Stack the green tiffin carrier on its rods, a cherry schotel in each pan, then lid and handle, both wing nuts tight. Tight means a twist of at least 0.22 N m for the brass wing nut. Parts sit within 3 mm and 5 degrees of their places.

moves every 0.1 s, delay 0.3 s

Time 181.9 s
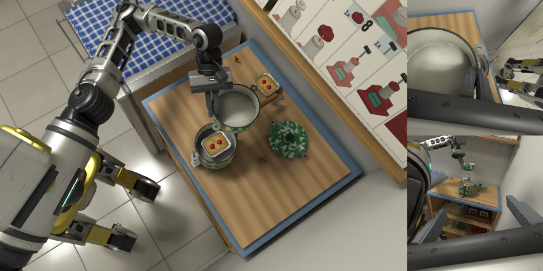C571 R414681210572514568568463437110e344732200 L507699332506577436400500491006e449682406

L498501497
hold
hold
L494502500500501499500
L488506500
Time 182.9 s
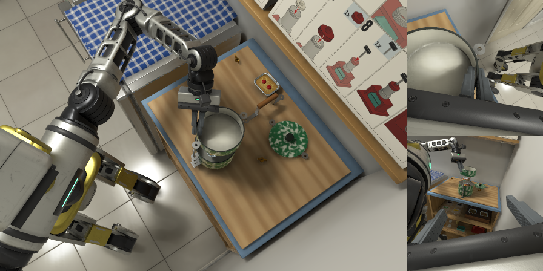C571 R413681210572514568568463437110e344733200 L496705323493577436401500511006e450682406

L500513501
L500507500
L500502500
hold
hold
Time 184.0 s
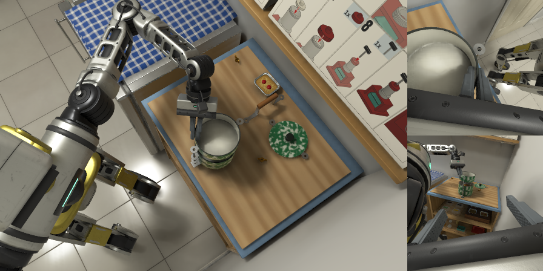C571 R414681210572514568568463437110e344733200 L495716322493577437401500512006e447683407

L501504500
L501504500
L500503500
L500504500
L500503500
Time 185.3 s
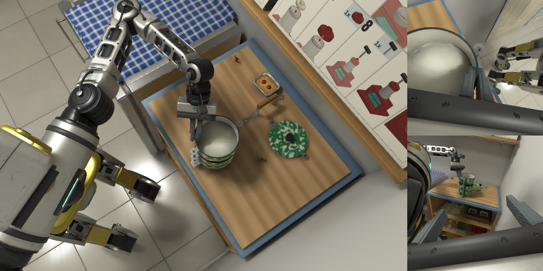C571 R414681210572514568568463437110e344733200 L495719322493577437401500512006e447683407

L500505500
L500505500
L500505500500500501500
L500506500
L500506500
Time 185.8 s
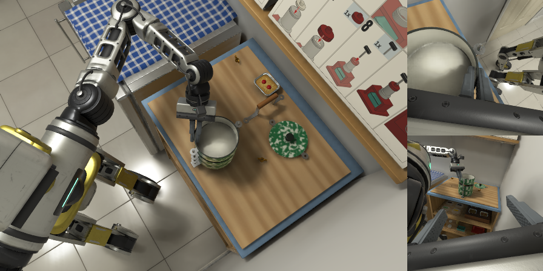C571 R413681210572514568568463437110e344733200 L495722322494577436401502512006e445683407

L500506500
L500506499
hold
hold
hold
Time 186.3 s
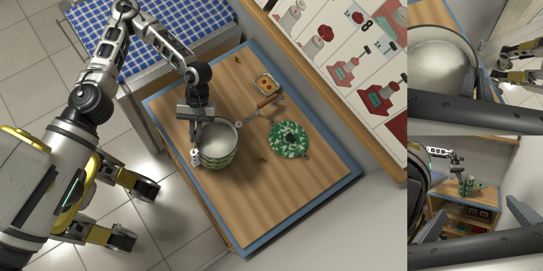C571 R413681210572514568568463437110e344733200 L495724323495577436401502512006e445683407

L499495499
L499490499
L500488499
L500489500
L501491500
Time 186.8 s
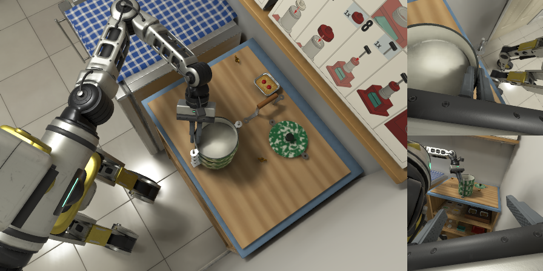C571 R414681210572514568568463437110e344733200 L495724323494577436401502511007e445683407

L500494500
hold
L500498500
hold
hold
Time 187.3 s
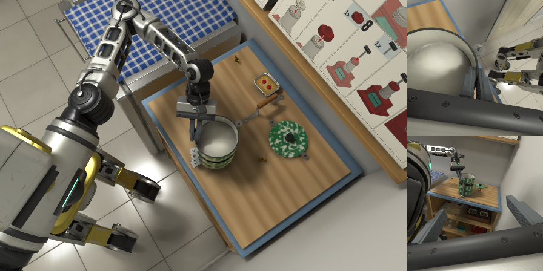C571 R414681210572514568568463437110e344733200 L495719322493577436401501512006e446683407

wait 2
L501500500499500500500
L501502500
L500504500
L499505500
L499506500
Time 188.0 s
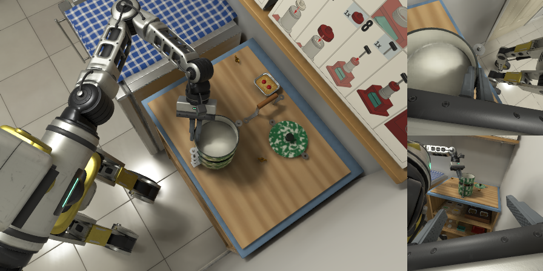C571 R414681210572514568568463437110e344733200 L495719322493576436401501512006e446683407

L500506500e500504499
L500505500
L501504500
L500505500
L500505500
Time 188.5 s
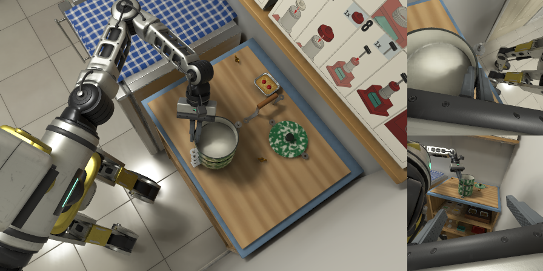C571 R414681210572514568568463437110e344733200 L494722322492576436401500512006e446683407

L500504500
L500503500
L500501500
hold
hold
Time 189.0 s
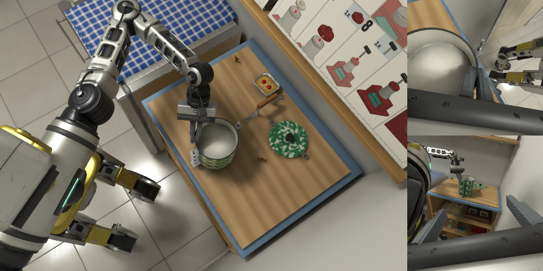C571 R414681210572514568568463437110e344733200 L495725322492576436401500512006e446684407

L500501500500500500518
hold
hold
hold
L500496501
L500490503
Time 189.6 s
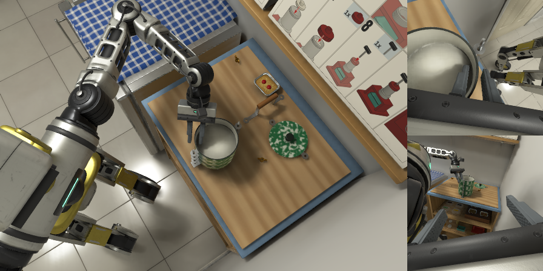C571 R414681210572514568568463437110e344733200 L495725322492576436401500512024e446684407

L501484506
L501478508
L501477508
L500482506
L500489504
L500495502
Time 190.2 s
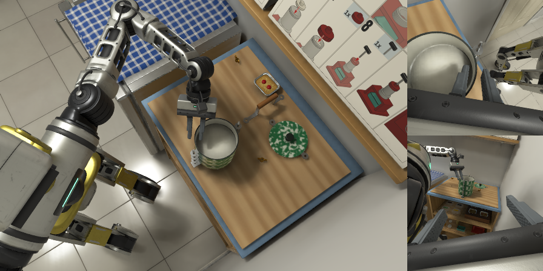C571 R414681210572514568568463437110e344733200 L495719325493576436401501512024e445684407

hold
hold
L506496507501498500540
L514494515502497500540
L524497525503494501540
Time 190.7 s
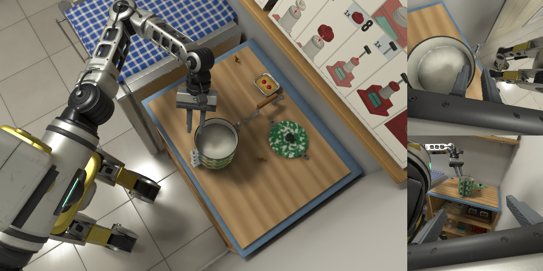C571 R414681210572514568568463437110e344733200 L495713327493576436401501512024e444684407

L531502532504492501530
L536507537505489501500
L538510539506487502500
L539511539507486502500
L540513539508485502500
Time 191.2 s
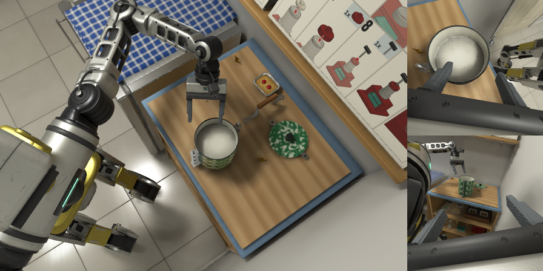C571 R414681210572514568568463437110e344733200 L504712336497579438400499504086e445683407

L540514539508485502500
L540514540508484501500
L539514540508484501500
L539515540508484501500
L539515539508485502500
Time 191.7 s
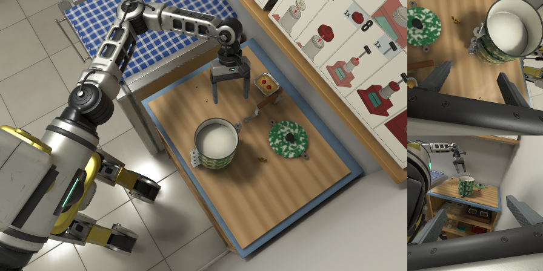C571 R414681210572514568568463437110e344733200 L525718357508586449402496478086e452681405

L539515538507486502500
Re500499500 L537514537506488501500e529494483
L534513534506490500500
L527508527505493500500
L518508518503496500500
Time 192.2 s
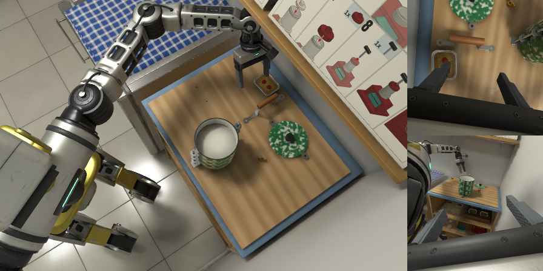C571 R414681210572514568568463437110e344733200 L545726378517592464412497452086e464679400

L510504509
L504501503501499499500
hold
hold
L501509498500499500500
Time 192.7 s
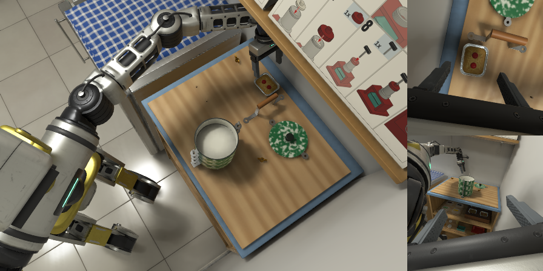C571 R414681210572514568568463437110e344733200 L557730390519594471418499443086e476677391

L502519496500498500500
L504528493500498500500
L504532492500498500500
L504531493500498500500
L503526495
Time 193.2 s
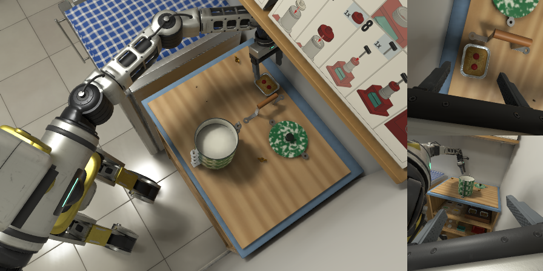C571 R413681210572514568568463437110e344733200 L558734390520594472419500441086e476678391

L503520497500499500500
L502515498
L501508498
L501503499
hold
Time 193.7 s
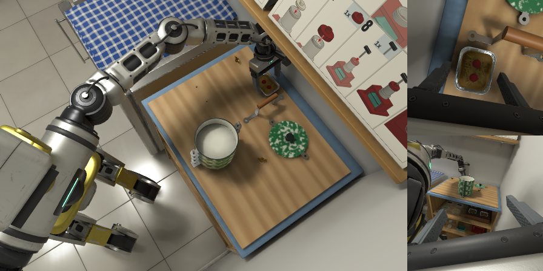C571 R414681210572514568568463437110e344733200 L560750386521594473421500439086e479683389

hold
L500500500500500500478
hold
hold
hold
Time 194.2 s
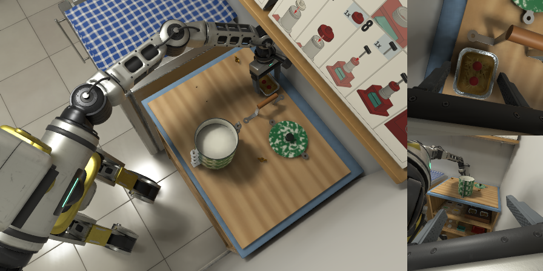C571 R414681210572514568568463437110e344733200 L560751386521594473421500439086e480684388

L499498500
L495491499500500500493
L490482497500499500504
L481472493500494500500
L474465488500489500500
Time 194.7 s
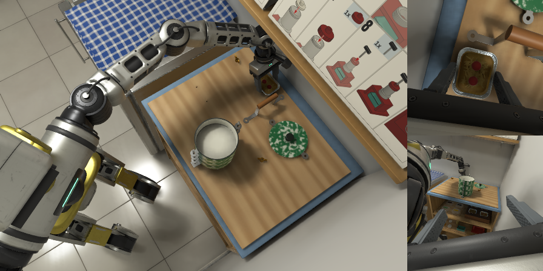C571 R414681210572514568568463437110e344733200 L560750386521594473421500439069e479683388

L469462484499484500500
L467463481499479501500
L466465479499476501500
L467466476500474500500
L467469472500472500500
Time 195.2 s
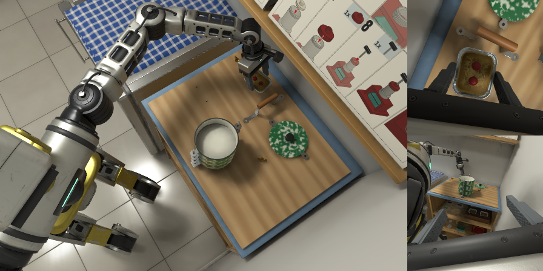C571 R414681210572514568568463437110e344733200 L548734380526594478434501425069e464680400

L468471469499471501500
L469473466499470501500
L470476463500470501500
L472480460500470501500
L474483457499471501500
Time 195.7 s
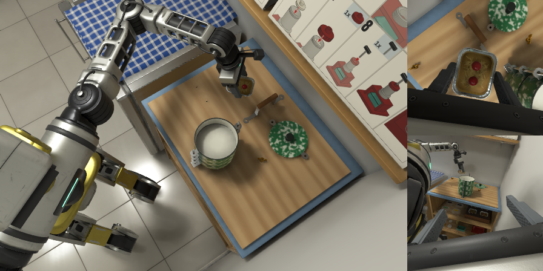C571 R414681210572514568568463437110e344733200 L530717366534594493478500402069e450681406

L477487454499473501500
L480490451500475502500e547484473
L485495451500478502500e548480467
L489498454500481501500
L492501464500487500500
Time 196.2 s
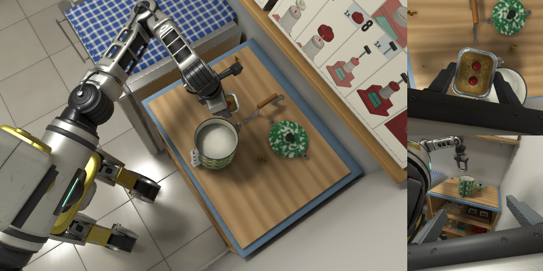C571 R414681211572514568568463437110e344733200 L516707344534594510530499405069e462677401

L496502475500492500500
L499502487
hold
L500500499499500500500
L500500500
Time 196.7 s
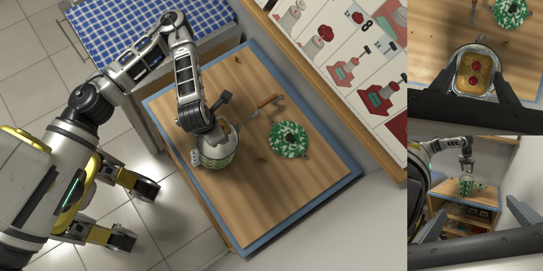C571 R414681210572514568568463437110e344733200 L512707325529594519554500416069e482670385

L500502500
L500509501
L499517501
L499526500
L500530500
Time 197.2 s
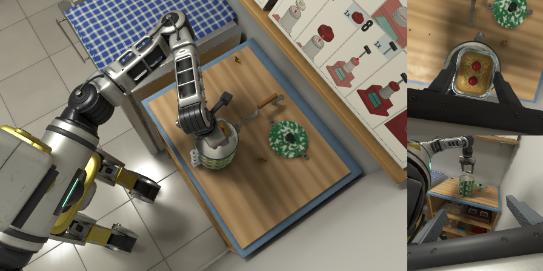C571 R414681210572514568568463437110e344733200 L512708324529594518554500416069e483670384

L500528500
L500521500
L500511500
hold
hold
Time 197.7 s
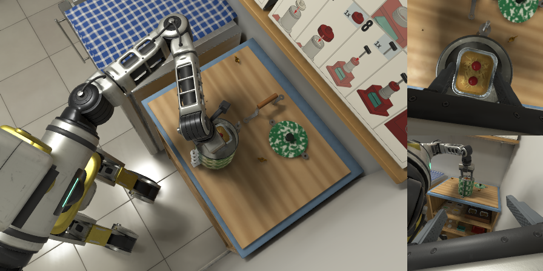C571 R414681210572514568568463437110e344733200 L512721325529594518554500416069e482674385

hold
L500502499500499500500
L500504498500498501500
L500504498
L500503499
L500502500
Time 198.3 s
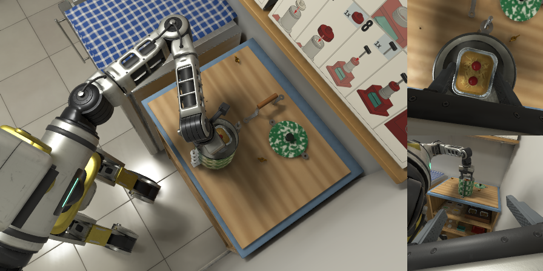C571 R414681210572514568568463437110e344733200 L512724324529594518555500416069e482675385

hold
hold
L500502500500500500510
L500502500500500500504
hold
hold
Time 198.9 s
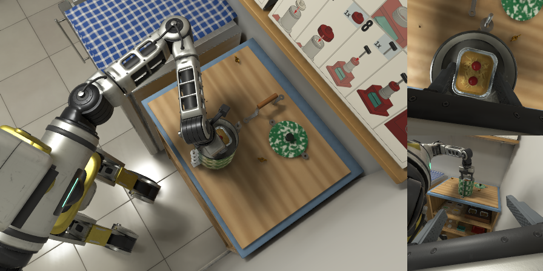C571 R413681210572514568568463437110e344733200 L512724324528594519555500417069e483676385

L500496501
L500491500
L500485500
L500480500
L500480500e500490498
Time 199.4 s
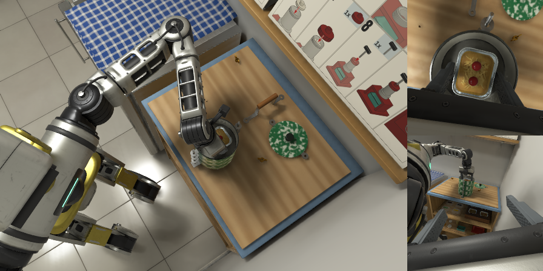C571 R414681210572514568568463437110e344733200 L512724324528594519555500417073e483676385

L500484500
L500490500
hold
L500499500
hold
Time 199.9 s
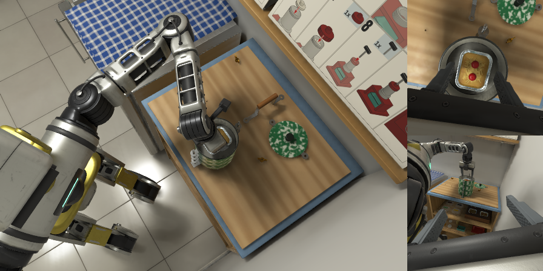C571 R414681210572514568568463437110e344733200 L512715324528594519555500417073e483672384

hold
L502491500500500500473
L506482500500499500500
L518479501501497499500
L531483503502496498500
L542495504502495497500
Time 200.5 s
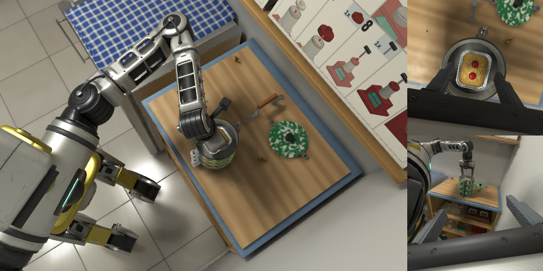C571 R414681210572514568568463437110e344733200 L512713324528594519555500417068e483671384

L547508504503494497500
L548517504503493497500
L548522504503493496500
L546525504503493495500e511504484
L545527504503493496500
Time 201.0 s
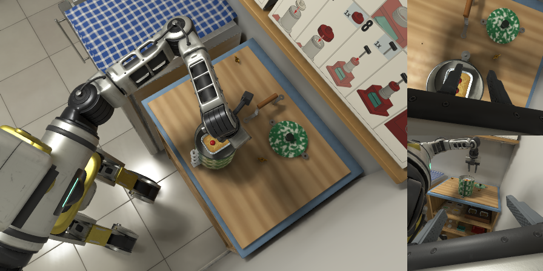C571 R413681211572514568568463437110e344733200 L529708326529592524562501421046e487670379

L545527504503494496500
L544529504503495496500
L541527504502495496500
L537525503502496497500
L529520502501497498500
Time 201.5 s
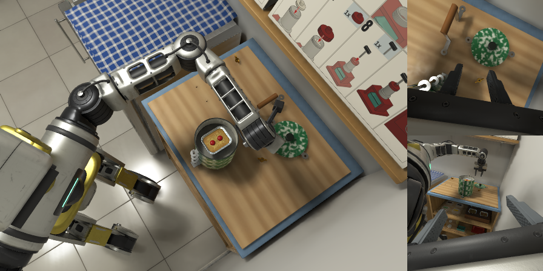C571 R414681210572514568568463437110e344733200 L554721328531589533571501430046e494673368

L520514501501498498500
L510507501
L503503500
hold
hold
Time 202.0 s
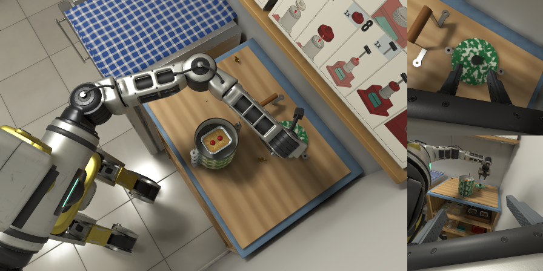C571 R414681210572514568568463437110e344733200 L571732329532587538576500436046e499678356

L502508503
L505517506
L508526510
L510530511
L508529510
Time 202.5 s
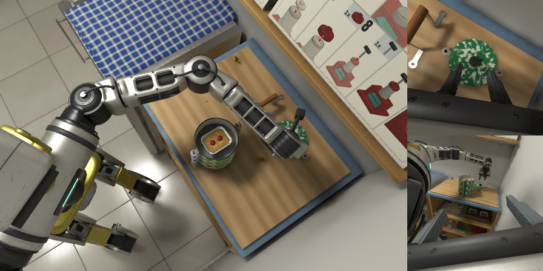C571 R413681210572514568568463437110e344733200 L572734330532587538576500435046e500679355

L506524508
L505519506
L504514505
L502508502
hold
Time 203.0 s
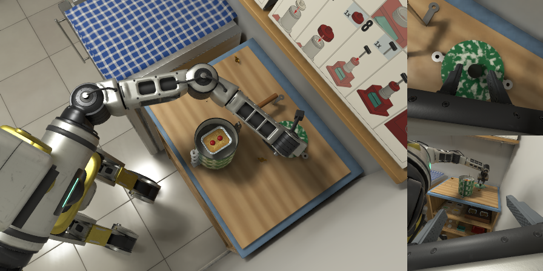C571 R414681210572514568568463437110e344733200 L576749335532587538576500436046e500686353

hold
L500500500
L500500501500500500460
L500500500500500500460
L500500500500500500472
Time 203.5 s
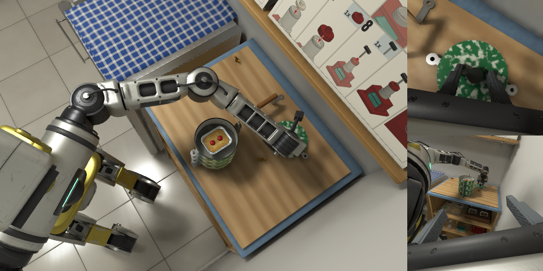C571 R414681210572514568568463437110e344733200 L577752336532587538576500435046e500687352

hold
L500498500
L499491499
L498480497500501500500
L494468493500506500500
L489460489500512500500
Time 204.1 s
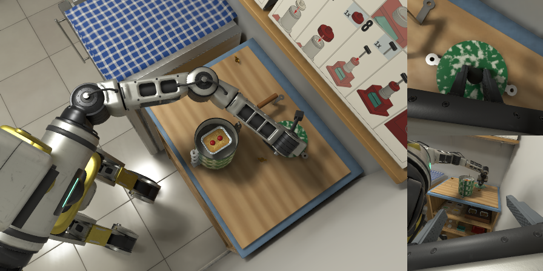C571 R414681210572514568568463437110e344733200 L577751336532587538576500435027e500687353

L484456485500519500500
L480456482500524500500e488477529
L475457481500528500500
L471460481500531501500
L468463483500533501500
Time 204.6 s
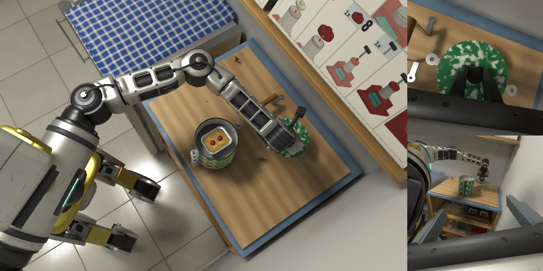C571 R414681210572514568568463437110e344733200 L572733330540586530561500420027e498680361

L465466484500533501500
L462470486500533500500
L459473489500533500500
L455477494500533500500
L451482498500533501500
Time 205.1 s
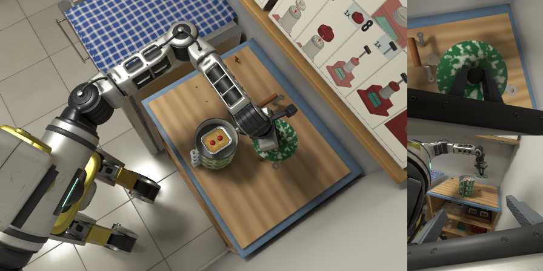C571 R414681210572514568568463437110e344732200 L555713321550586504507500400027e489672377

L449487504500532501500
L449493509499530501500
L453499514499526500500
L458503517500522500500
L468505515500516501500
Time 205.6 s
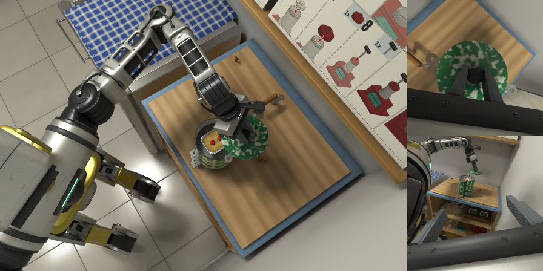C571 R414681210572514568568463437110e344732200 L530703321544587476451501413027e474674393

L479506512500510501500
L490504507
hold
hold
hold
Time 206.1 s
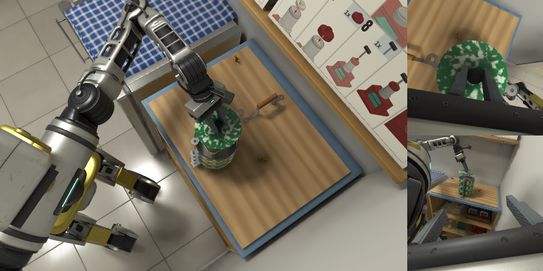C571 R414681210572514568568463437110e344732200 L513705328534586463427500432027e455679404

L502493501
L506487502500501500500
L515491505
L523499509
L522505509
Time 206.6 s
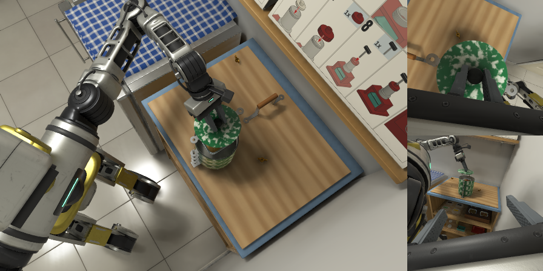C571 R414681210572514568568463437110e344732200 L513703328534587463427500432027e454679404

L516507507501500500500
L508504504
hold
L500500500
hold
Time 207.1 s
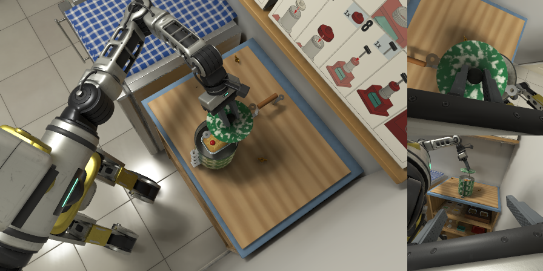C571 R414681210572514568568463437110e344732200 L522704332533587464426500433027e458679403

L499500499
L493500494
L486502488
L480505481
L477507478
L483511483
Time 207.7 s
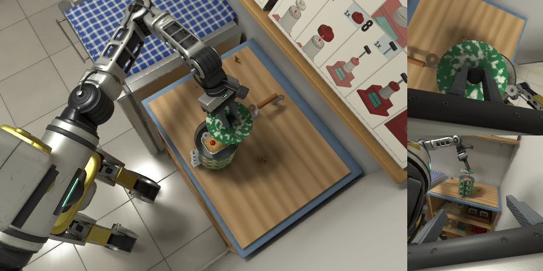C571 R414681211572514568568463437110e344732200 L521704330534587464426500433027e458678403

L491514491499500500500
L496510498
L499503500
hold
hold
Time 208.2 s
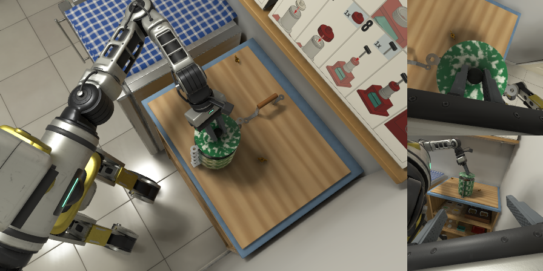C571 R414681210572514568568463437110e344732200 L513710323534587463426500432027e458679403

hold
L499500499
hold
L499502499
L500504500
L500504500
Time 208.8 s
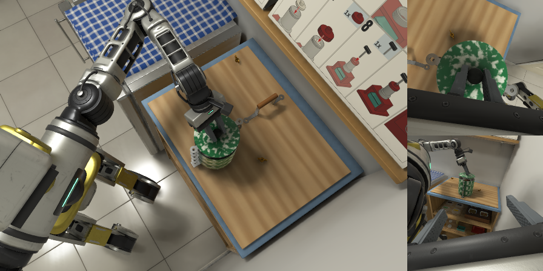C571 R414681210572514568568463437110e344732200 L512710322534587463426500432027e458679403

L500504500
L500504500
L500504500
L500504500
L500504500
